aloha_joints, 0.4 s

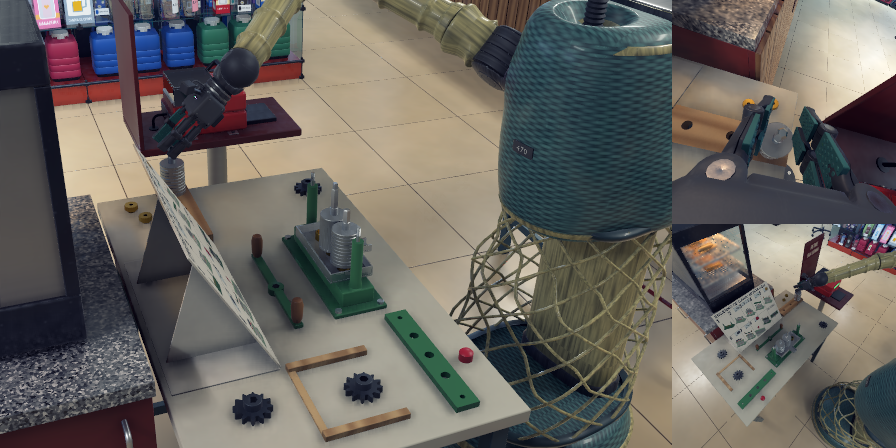R joints 133 60 36 109 57 46 74, 847 -452 148, 72 -14 -68, -18 -98 1, 36. Torso joints 543. Base. Camera 1485 1159 969, -48 -71 -51, -84 54 4
[2.328, 1.043, 0.623, 1.900, 0.987, 0.796, 1.298, 0.32, 0.543, 0.000, 0.000, 0.000]

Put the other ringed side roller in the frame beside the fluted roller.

[2.321, 1.043, 0.623, 1.900, 0.978, 0.792, 1.304, 0.00, 0.543, 0.000, 0.000, 0.000]
